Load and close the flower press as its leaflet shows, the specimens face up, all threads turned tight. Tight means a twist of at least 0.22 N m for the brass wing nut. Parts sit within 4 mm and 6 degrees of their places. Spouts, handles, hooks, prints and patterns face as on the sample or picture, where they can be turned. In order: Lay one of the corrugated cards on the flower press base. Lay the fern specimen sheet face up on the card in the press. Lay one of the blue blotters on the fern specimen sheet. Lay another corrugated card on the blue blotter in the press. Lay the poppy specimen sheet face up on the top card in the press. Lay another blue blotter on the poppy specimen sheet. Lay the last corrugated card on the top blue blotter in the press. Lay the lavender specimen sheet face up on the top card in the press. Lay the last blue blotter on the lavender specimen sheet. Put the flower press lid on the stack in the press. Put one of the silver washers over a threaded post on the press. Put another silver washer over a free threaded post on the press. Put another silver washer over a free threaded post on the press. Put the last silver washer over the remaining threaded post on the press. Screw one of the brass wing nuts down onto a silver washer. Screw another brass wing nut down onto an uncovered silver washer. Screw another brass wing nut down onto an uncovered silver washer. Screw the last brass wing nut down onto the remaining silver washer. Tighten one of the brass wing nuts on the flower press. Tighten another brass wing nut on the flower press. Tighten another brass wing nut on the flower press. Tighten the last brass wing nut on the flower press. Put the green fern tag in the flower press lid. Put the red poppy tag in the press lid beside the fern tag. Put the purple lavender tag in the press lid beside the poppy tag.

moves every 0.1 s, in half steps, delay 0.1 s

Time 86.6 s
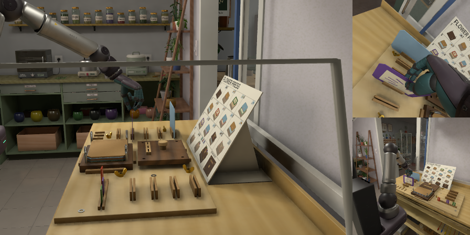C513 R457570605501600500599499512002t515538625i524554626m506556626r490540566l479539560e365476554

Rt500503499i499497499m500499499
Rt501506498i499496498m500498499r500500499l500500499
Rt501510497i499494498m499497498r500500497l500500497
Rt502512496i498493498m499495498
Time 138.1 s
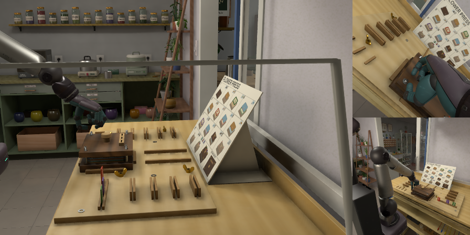C513 R428580554503600501595497532011t518528606i518565608m507543573r490540564l479539558e329480527

R499498499r500500502l500500501
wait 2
R510498504
R522496512
R539494521
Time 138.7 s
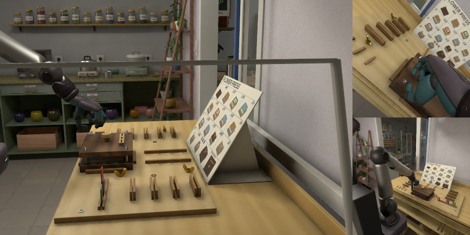C513 R429580554503600501595497532011t518528606i518565608m507543574r490540566l478539559e331480525

R552496528
R559498532
R571504540e599516458
R592514553e624526473
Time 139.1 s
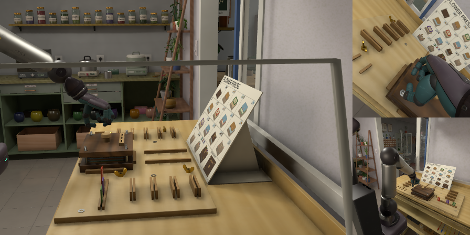C513 R437579559502600501595497532011t518528606i518565608m507543574r490540566l478539559e344482515

R613528563e649540491
R627544572e660552514
R633556575e658564532
R634560577e649574543
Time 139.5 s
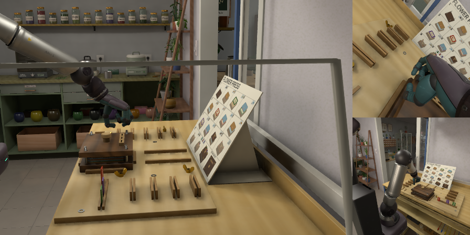C513 R455584570502600501595498532011t518528606i518565608m507543574r490540566l478539559e369489515

R626560574e635580548
R609558562e612576545
R585550549e587566539
R556538530e557548528
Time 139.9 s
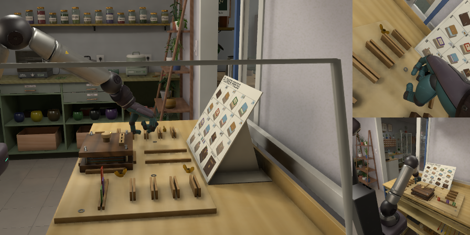C513 R475594582502600501595498532011t518528606i518565608m507543574r490540566l478539559e389502522

R531524515499500499500e532530519
Re515514510
R504502502
hold
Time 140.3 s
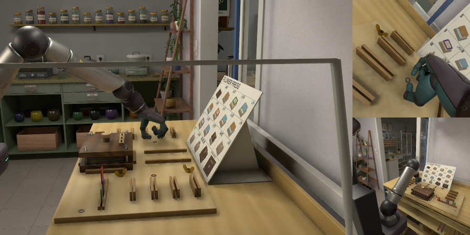C513 R481598585502600500595498532011t518528606i518565608m507543574r490540566l478539559e393505525

hold
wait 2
R497502497
R497508497
R497512497
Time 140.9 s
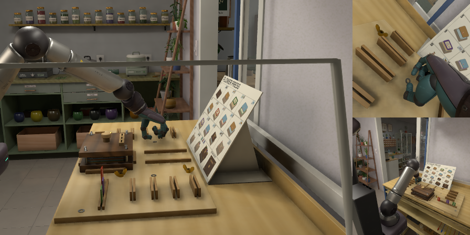C513 R481599585502600500595498532011t518528606i518565608m507543574r490540566l478539559e393505525

R499514499
R499512499
R499512499
R499510499501500499500
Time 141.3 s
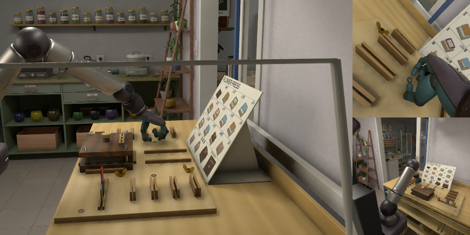C513 R481601585502600500595498532011t518528606i518565608m507543574r490540566l478539559e394506526

hold
R499498499500500500500
hold
Ri499500500
